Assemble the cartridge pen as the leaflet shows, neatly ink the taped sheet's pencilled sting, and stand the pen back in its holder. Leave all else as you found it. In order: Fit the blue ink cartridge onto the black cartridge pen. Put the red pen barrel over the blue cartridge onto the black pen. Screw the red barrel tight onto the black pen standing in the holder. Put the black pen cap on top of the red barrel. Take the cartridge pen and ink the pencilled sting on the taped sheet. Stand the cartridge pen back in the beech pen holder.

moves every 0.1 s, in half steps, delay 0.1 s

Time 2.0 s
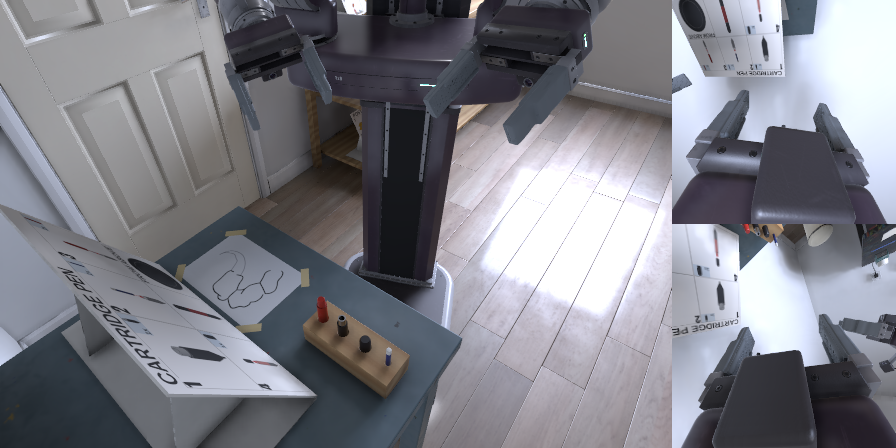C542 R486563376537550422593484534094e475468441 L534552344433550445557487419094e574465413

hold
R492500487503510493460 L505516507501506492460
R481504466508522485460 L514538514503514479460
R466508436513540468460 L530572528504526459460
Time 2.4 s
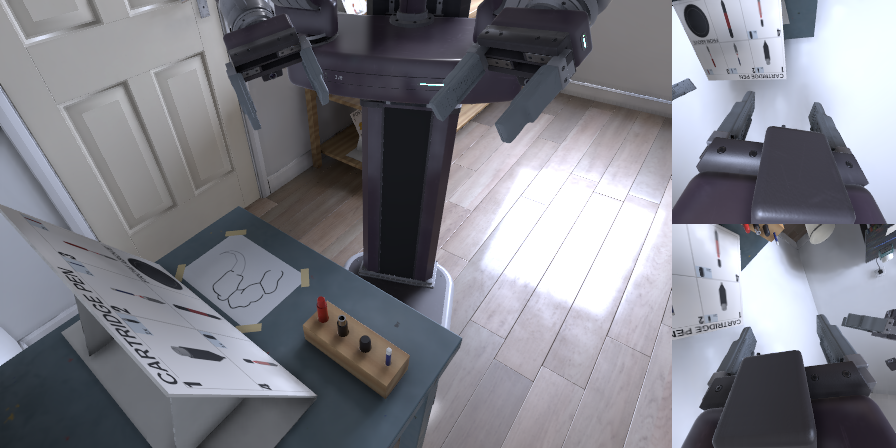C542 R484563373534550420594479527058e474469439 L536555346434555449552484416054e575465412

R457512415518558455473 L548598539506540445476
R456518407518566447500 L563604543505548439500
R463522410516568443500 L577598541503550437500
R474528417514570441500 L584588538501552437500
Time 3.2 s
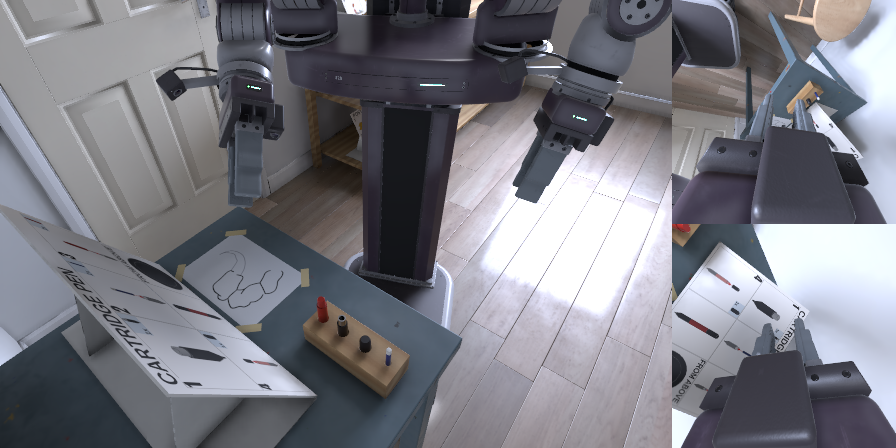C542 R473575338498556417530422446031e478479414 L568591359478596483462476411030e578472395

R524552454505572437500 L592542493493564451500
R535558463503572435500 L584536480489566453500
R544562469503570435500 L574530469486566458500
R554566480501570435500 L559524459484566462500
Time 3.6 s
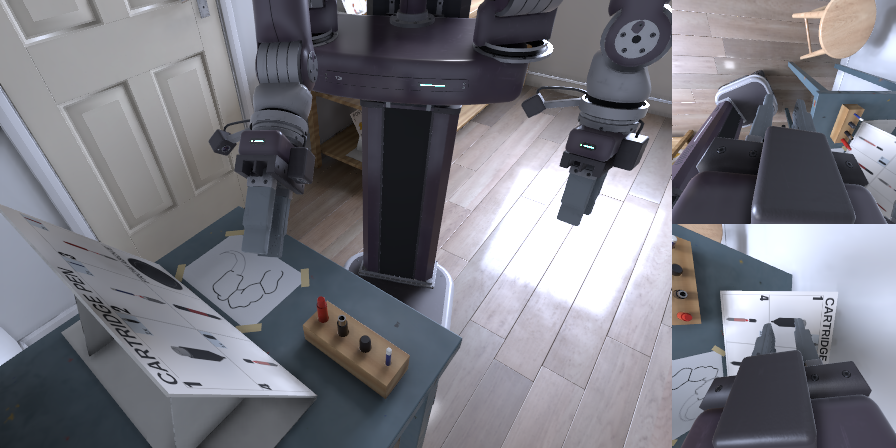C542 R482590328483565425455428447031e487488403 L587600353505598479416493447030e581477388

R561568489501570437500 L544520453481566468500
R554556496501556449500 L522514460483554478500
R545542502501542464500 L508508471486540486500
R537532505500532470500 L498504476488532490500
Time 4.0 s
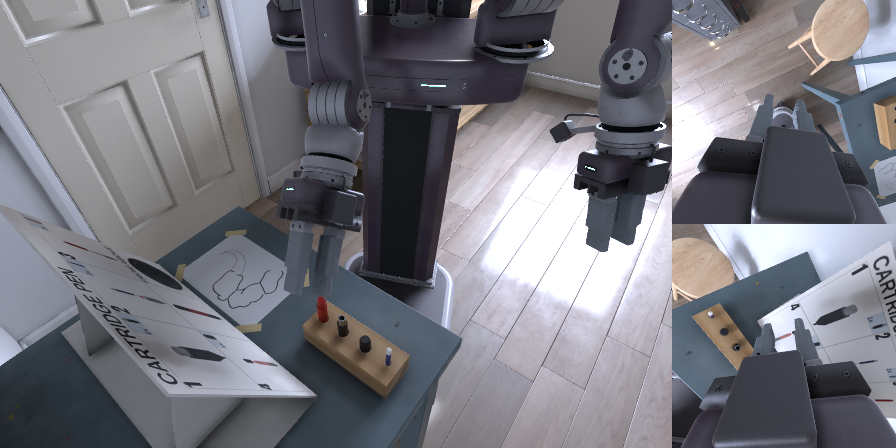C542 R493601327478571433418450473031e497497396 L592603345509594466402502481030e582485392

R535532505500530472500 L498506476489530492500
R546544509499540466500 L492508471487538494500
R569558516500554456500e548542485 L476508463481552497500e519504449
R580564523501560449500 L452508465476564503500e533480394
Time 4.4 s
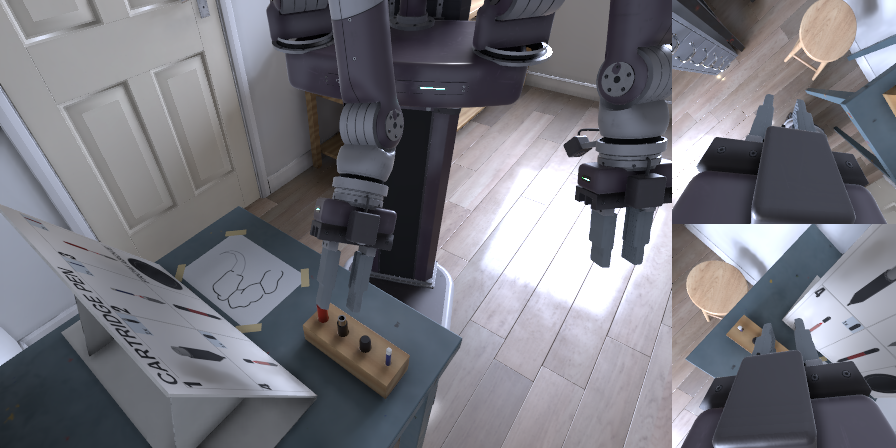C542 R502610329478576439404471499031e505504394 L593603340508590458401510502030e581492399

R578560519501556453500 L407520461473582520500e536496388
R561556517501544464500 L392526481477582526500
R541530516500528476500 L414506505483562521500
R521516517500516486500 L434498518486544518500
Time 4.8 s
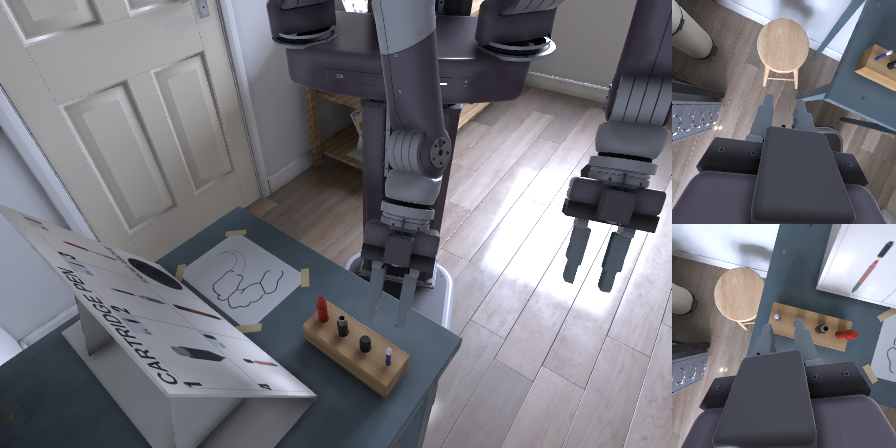C542 R516621332480582447405497532031e514512392 L575607334472581449415503552030e586493383

R507504509 L454496517492530513500
R503500504 L473498510495518509500
R500498500 L489500506
hold
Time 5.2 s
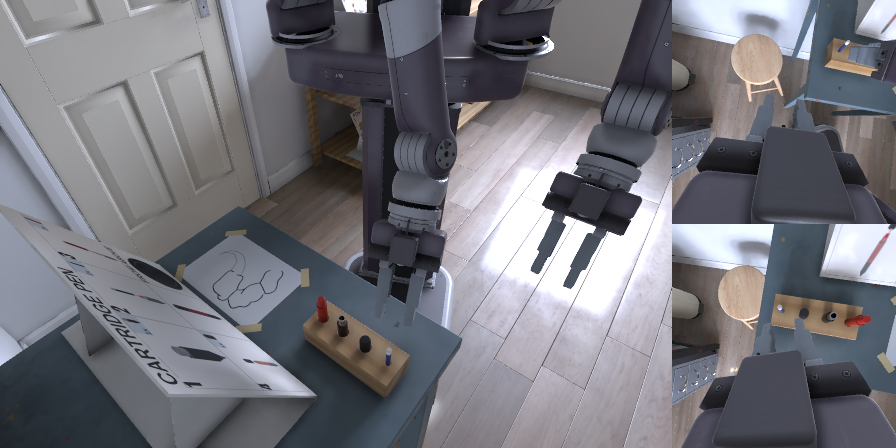C542 R517622333480583447406500535031e515512393 L568607336459577451423500564030e588495381

hold
hold
hold
hold
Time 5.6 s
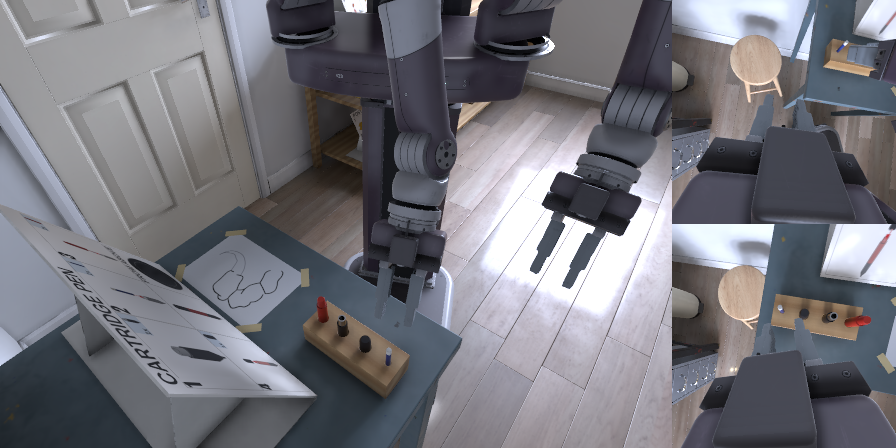C542 R517622333480583447406500534031e515512393 L568607336459577451423500564030e588495381

R496496503 L498498502
hold
hold
hold
R497504496500500500490
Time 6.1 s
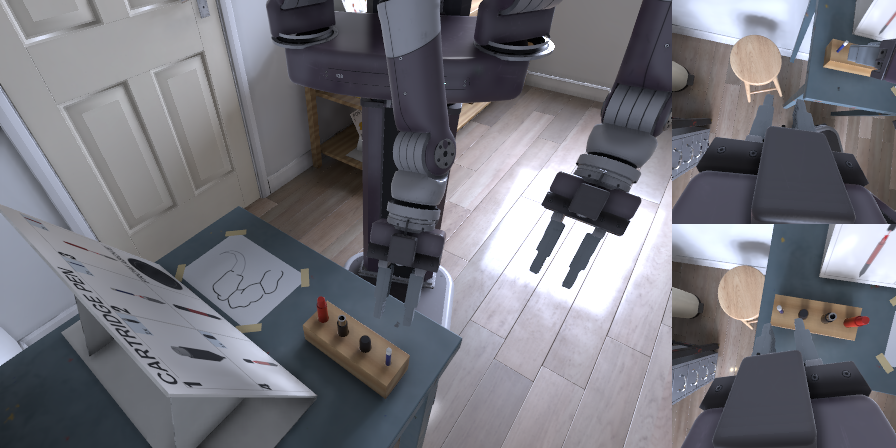C542 R517622334480583447406500534031e515512393 L568607336459577451423500564030e588495381

R496514486 L498498502
R493524477500498500500
R491530469
R489528467500498498500
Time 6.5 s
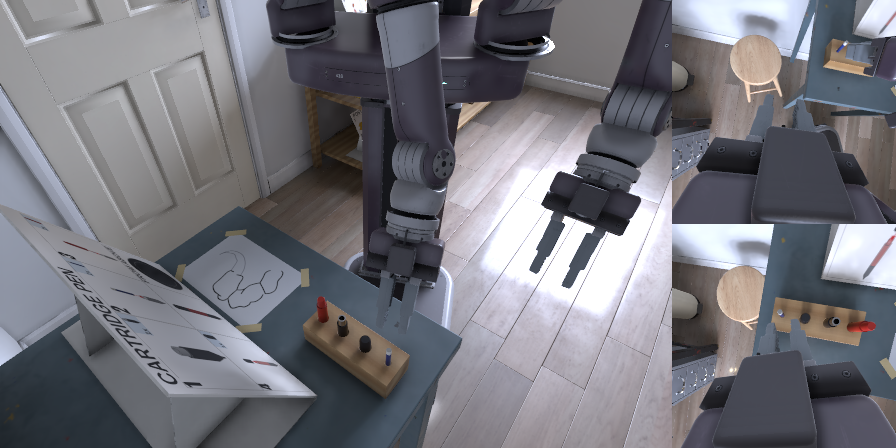C542 R516626330481583448406499534021e514518389 L568607336459577451423500564030e588495381

R490524473
R491518479
R494512485
R495506493
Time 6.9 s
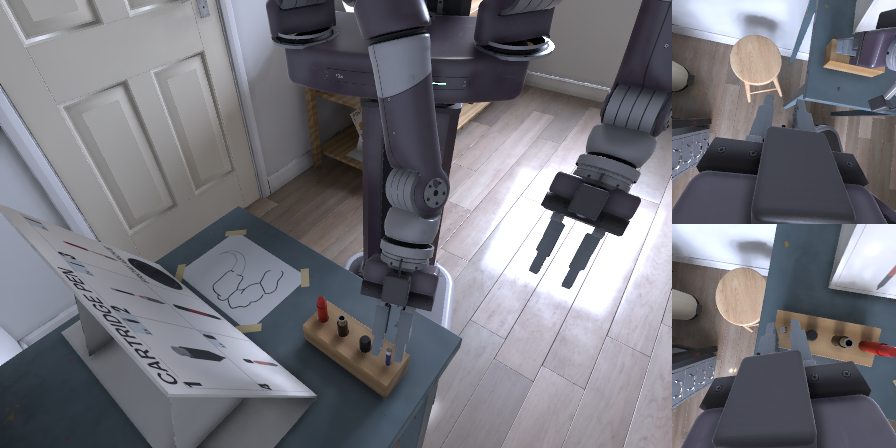C542 R514631324481583448406500533021e512523386 L568607336459577451423500564030e588495381

hold
hold
R500496502500500500486
hold
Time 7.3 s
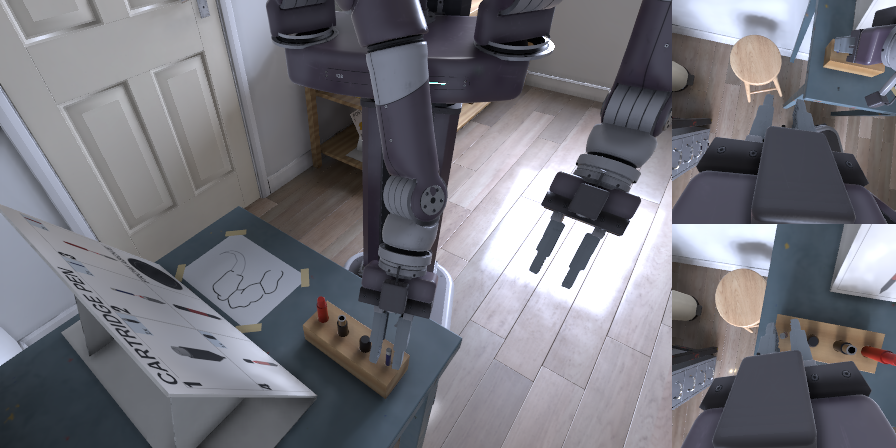C542 R514631323482583448406500533015e512524386 L568607336459577451423500564030e588495381

hold
R499500504
hold
R499498504500500500497
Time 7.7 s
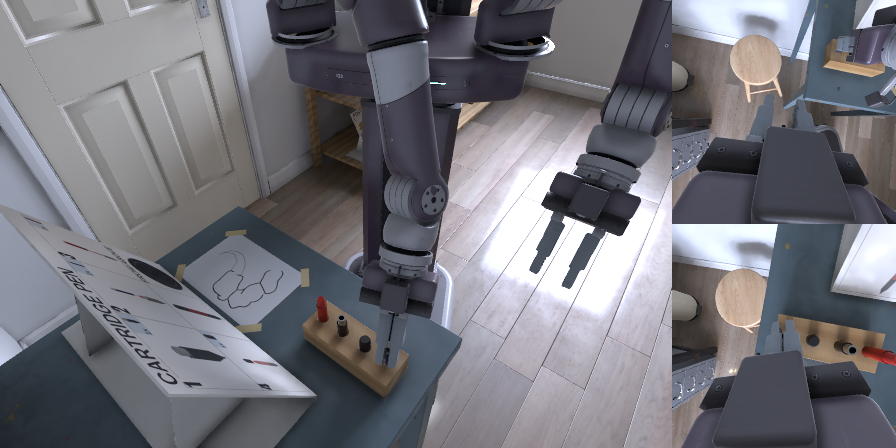C542 R514631323481583448406500533007e512524386 L568607336459577451423500564030e588495381

hold
hold
R498486502500500500506
R498468502
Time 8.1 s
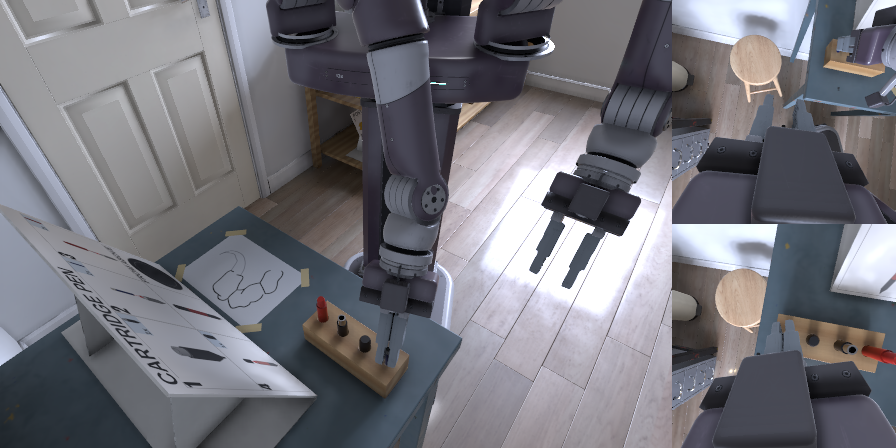C542 R514631323481583448406500533006e512523386 L568607336459577451423500564030e588495381

R498444502
R497430505
R489432510500498500500
R478444517500496500500
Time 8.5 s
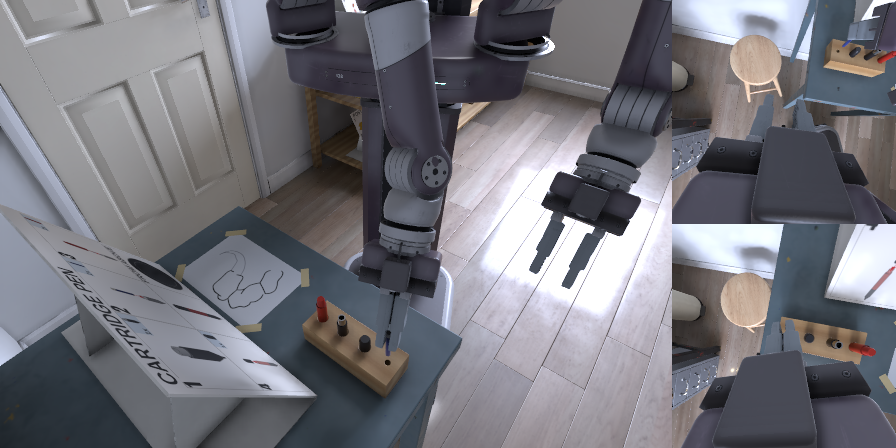C542 R514618323482583447405500533006e510511389 L568607336459577451423500564030e588495381

R457466535500492500500
R439488551500486502500
R435498556500486500500
R446502548500488500500
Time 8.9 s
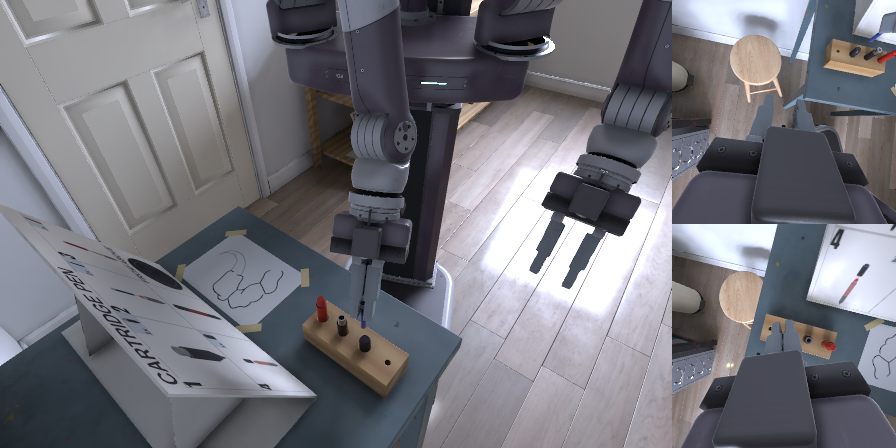C542 R503614332487583446403500524006e502504394 L568607336459577451423500564030e588495381

R466510531
R484514514
R495510505
hold
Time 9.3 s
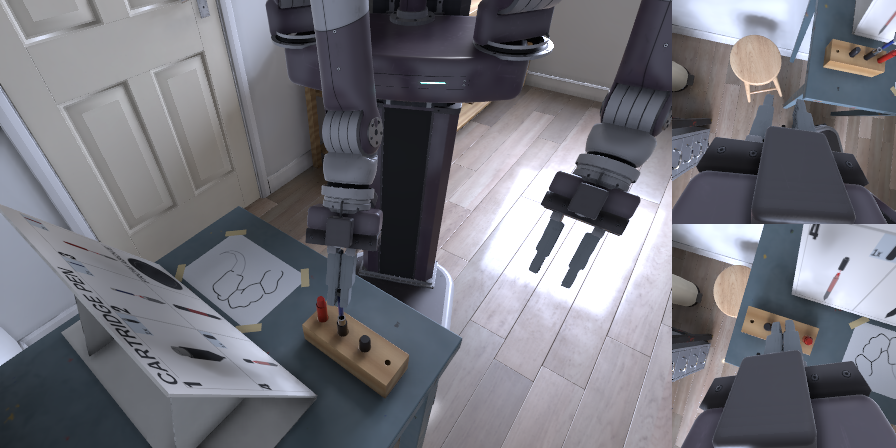C542 R498616336488583445402500521006e498505396 L568607336459577451423500564030e588495381

hold
hold
hold
hold
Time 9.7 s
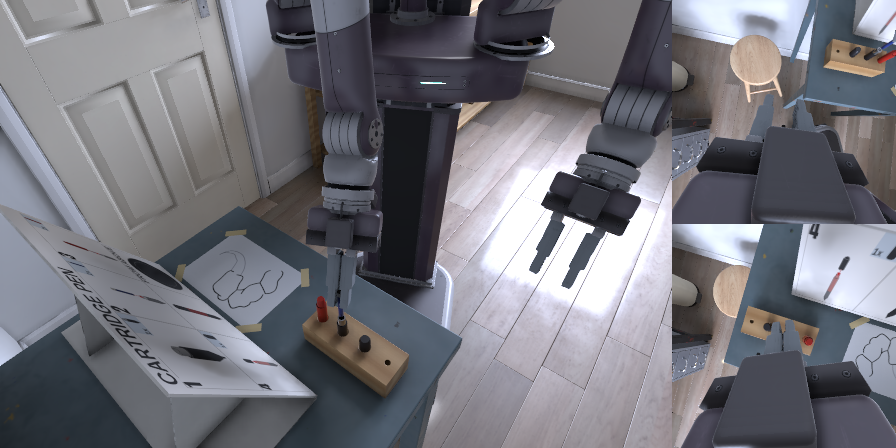C542 R498616336488583445402500521006e498505396 L568607336459577451423500564030e588495381

R498502502
R498504502
R498508502
R499510504500498500500
R499514504
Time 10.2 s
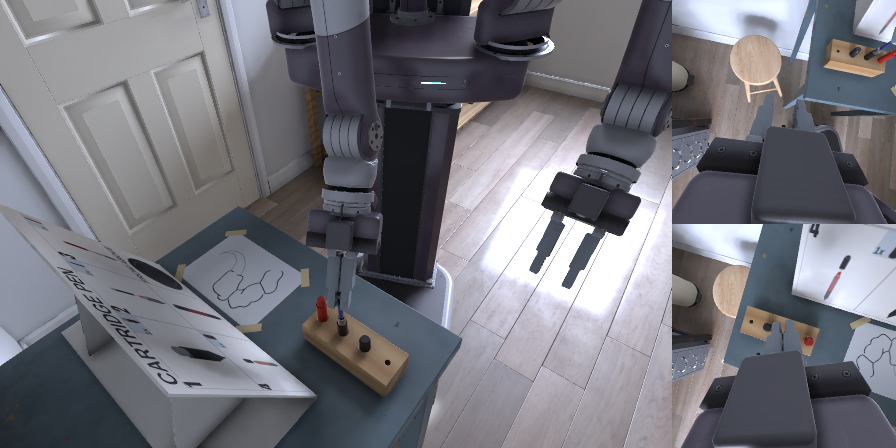C542 R498618336488583445402500521006e498506395 L568607336459577451423500564030e588495381

R498518502502500500500
R497522505
R497528507504500499500
R495532509506500499500
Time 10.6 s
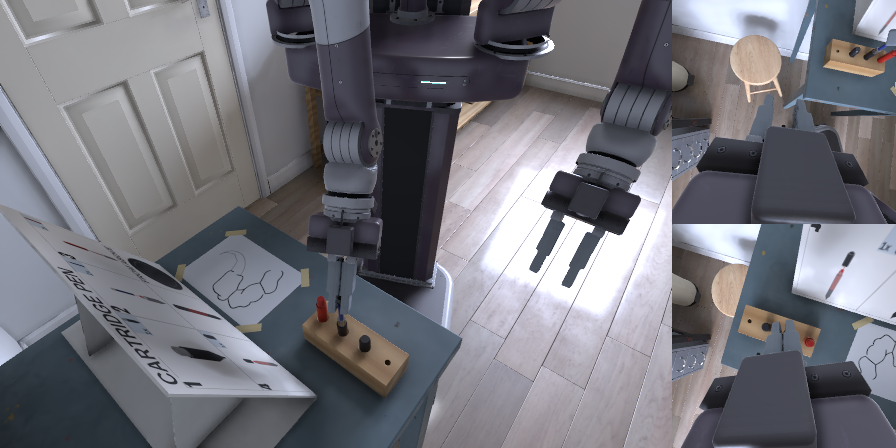C542 R498620336488583445402500521007e499508395 L568606336459577451423500564030e588495381

R495536509
R495536507
R497530507
R497510505504500499500
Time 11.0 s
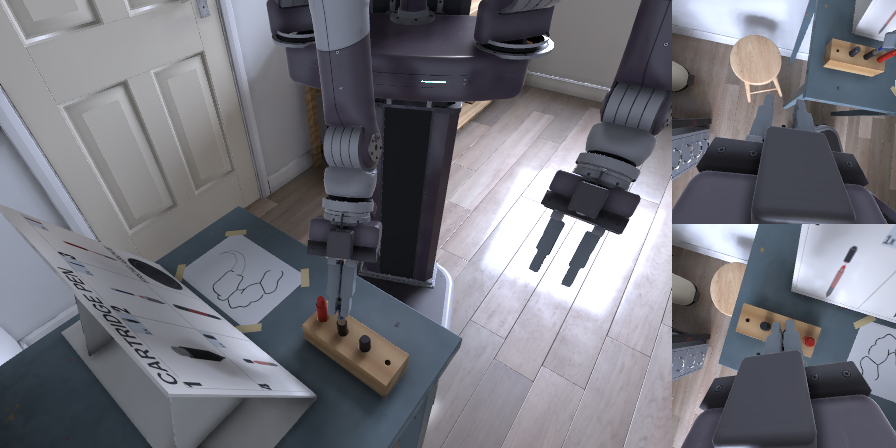C542 R498622336488583446402500521007e499510394 L568607336459577451423500564030e588495381

R499498504502500500500
R498490502500500500500
R498484502
R498484502
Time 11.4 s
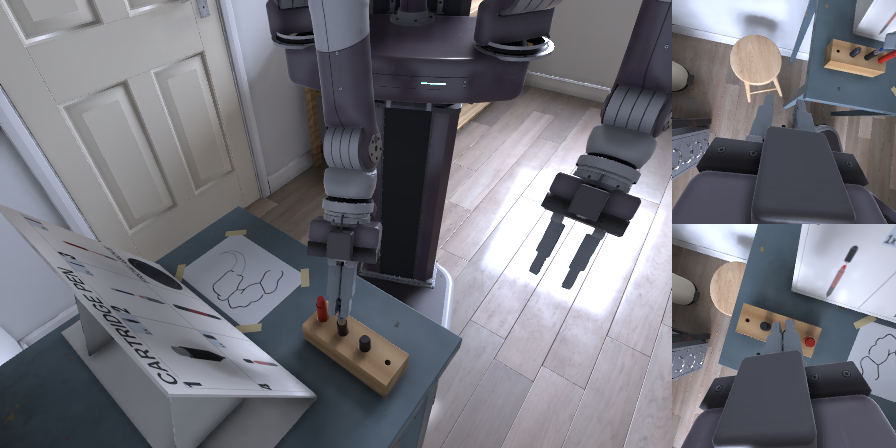C542 R498620336488583446402500521006e498508395 L568607336459577451423500564030e588495381

R500492502498500500500
R500498502
hold
hold
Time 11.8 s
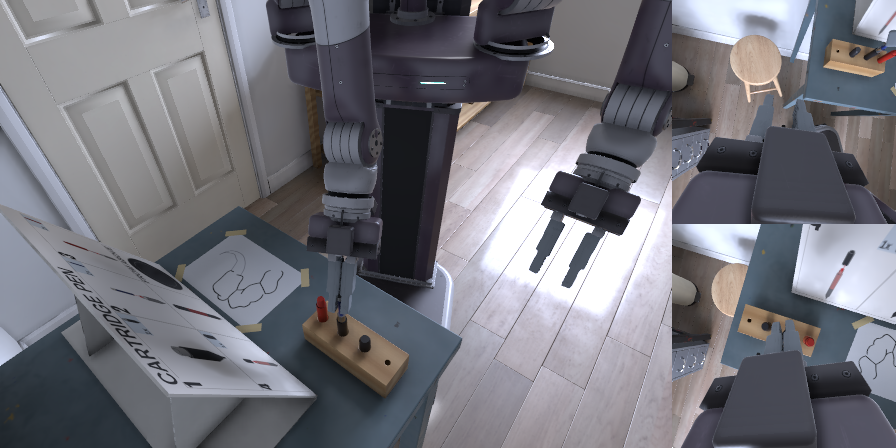C542 R498619336488583445402500521006e499508395 L568607336459577451423500564030e588495381

R498504502
R498510502500500500520
R498508502
hold
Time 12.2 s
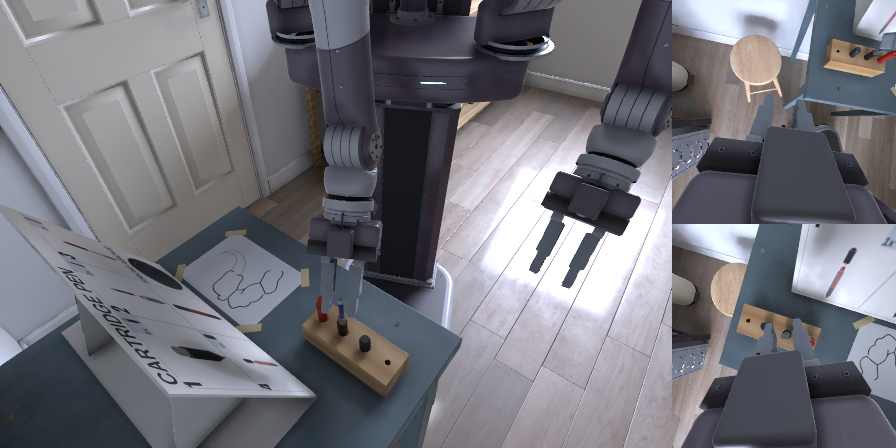C542 R498621336488583446402500521026e499509394 L568607336459577451423500564030e588495381

R498500502
hold
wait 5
R500494502500492498500
R502490502499482496500
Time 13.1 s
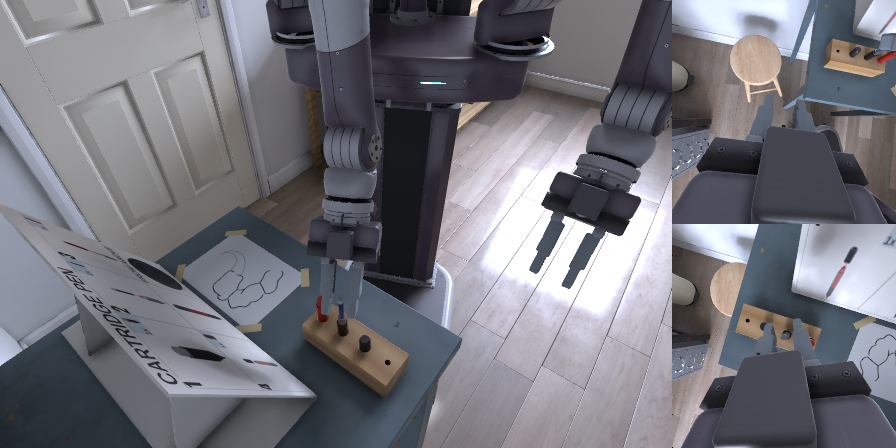C542 R498621336489583445402500520026e498509395 L568607336459577451423500564030e588495381

R504484501499472496500
R505476503500464498500
R503468504502462502500
R499468506505466507500
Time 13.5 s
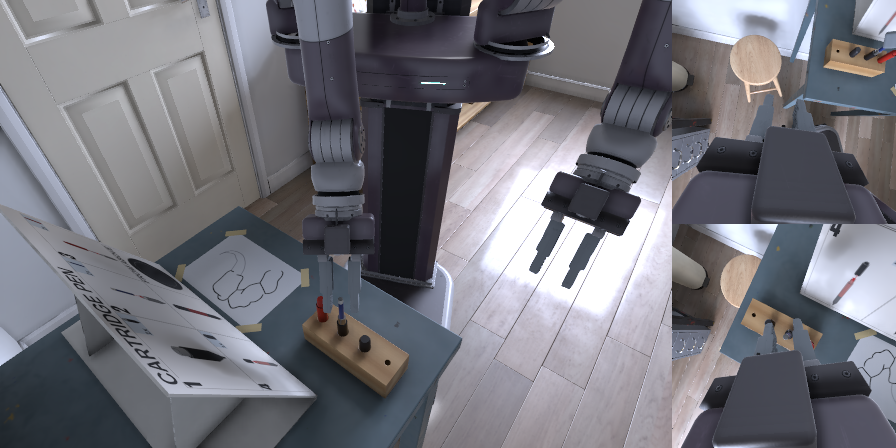C542 R499617336502583445400502498026e492506399 L568607336459577451423500564030e588495381

R496478511520476509500
R488486516536488511500
R486490518544490510500
R485494522552482513500
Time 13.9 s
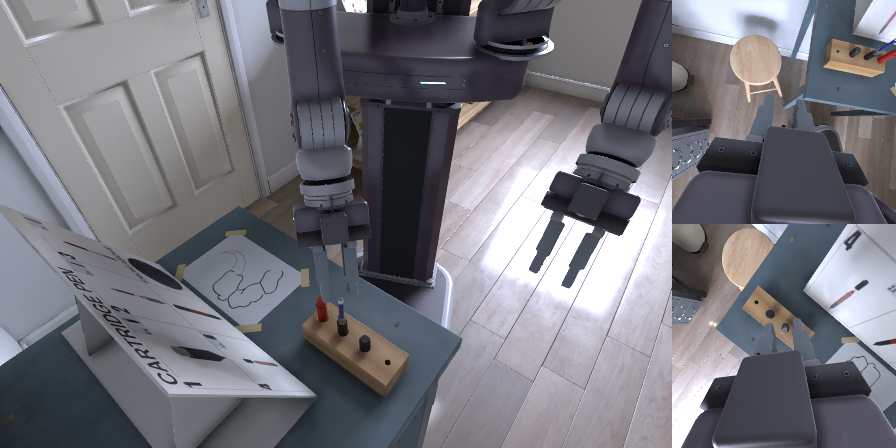C542 R497613339504594465402497481026e490502399 L568607336459577451423500564030e588495381

R485496524557466514500
R485496522546440513500
R488498518532418509500
R490500514515402506500
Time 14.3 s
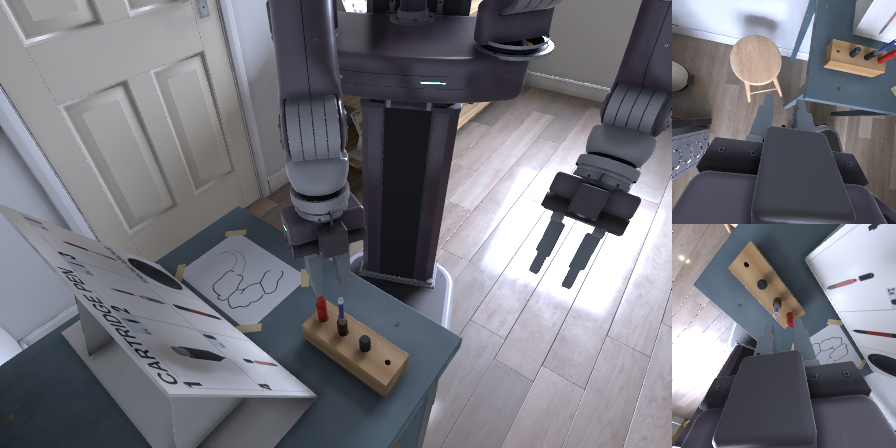C542 R495612342501600496414499450026e490505392 L568607336459577451423500564030e588495381

R491500509504394501500
R489504510500390500500
R487506510500390500500
R489512510500392500500
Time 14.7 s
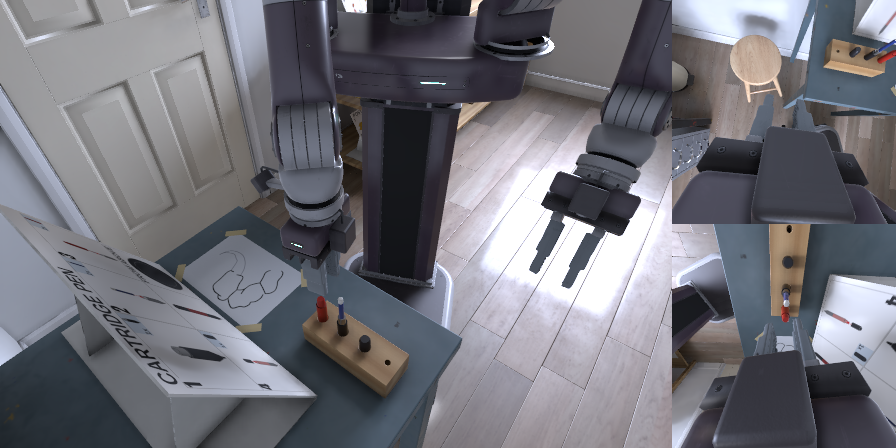C542 R493613344500600500474500403026e489505392 L568607336459577451423500564030e588495381

R491516507500390500500
R493522505498392500500
R496524503498392500500
R498520502498400500500
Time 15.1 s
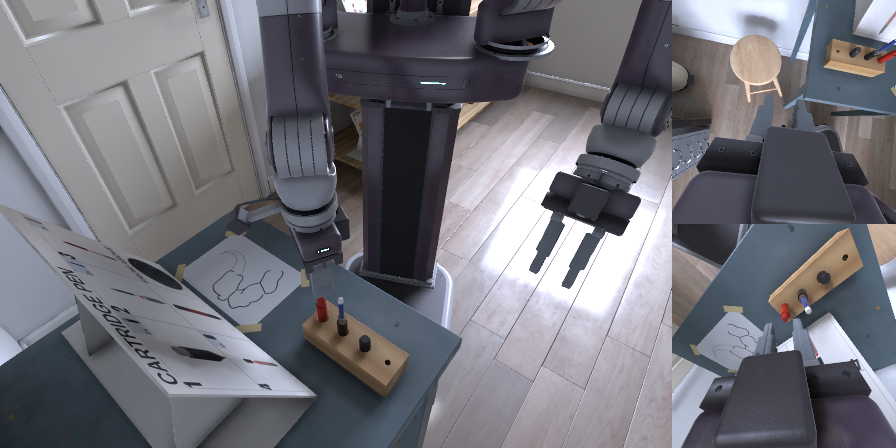C542 R491617345500600501552500414026e488508391 L568607336459577451423500564030e588495381

R500514502500408500500
R500508502500432500500
R500504502498458500500
R498500502498480500500
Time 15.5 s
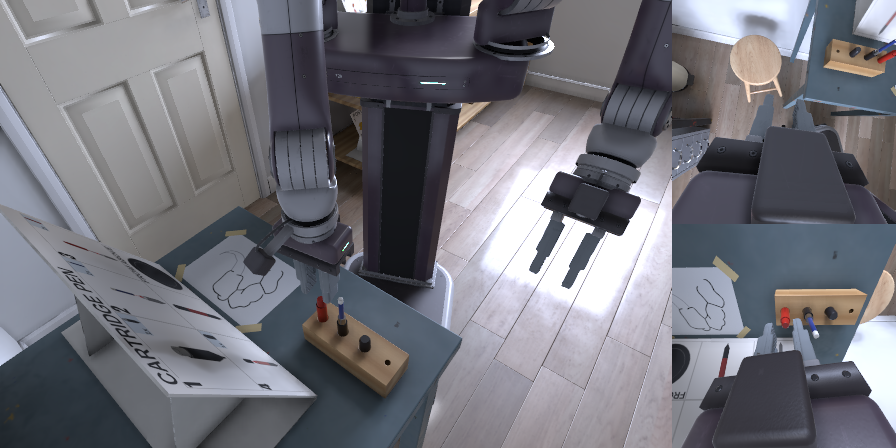C542 R491620345500600500590500457026e488510390 L568607336459577451423500564030e588495381

hold
R498498502500500500500
hold
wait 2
R498512500
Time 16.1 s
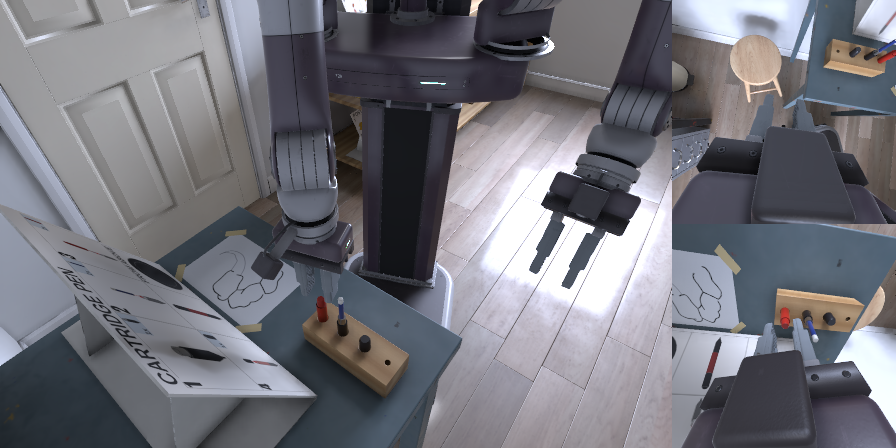C542 R491621345500600500593500463026e488510390 L568607336459577451423500564030e588495381

R497526496
R497544496
R498552498
R498544502
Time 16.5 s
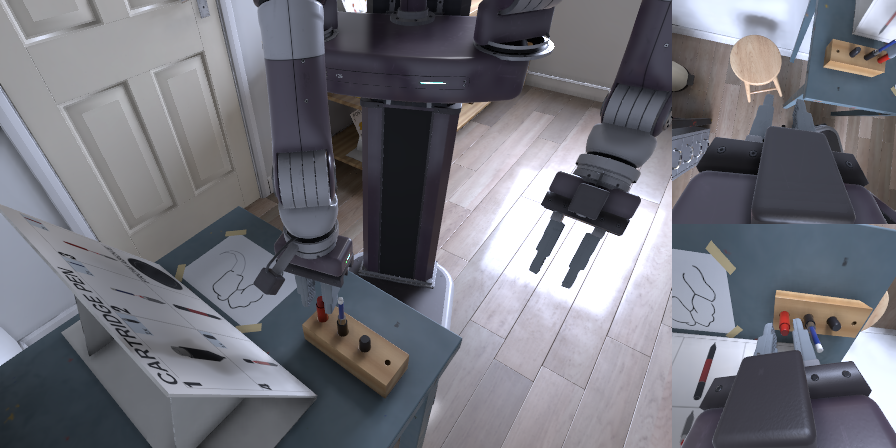C542 R491629344500600500593500462026e488517387 L568607336459577451423500564030e588495381

R499530504
R501514504
R500504502
hold
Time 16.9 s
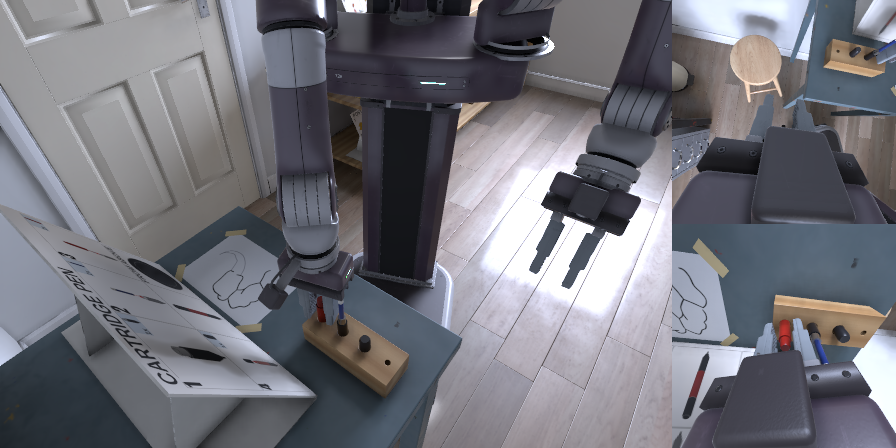C542 R491634344500600500593500462026e488521386 L568607336459577451423500564030e588495381

R498498502500500500486
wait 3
R498498502500500500496
hold
hold
R498488502
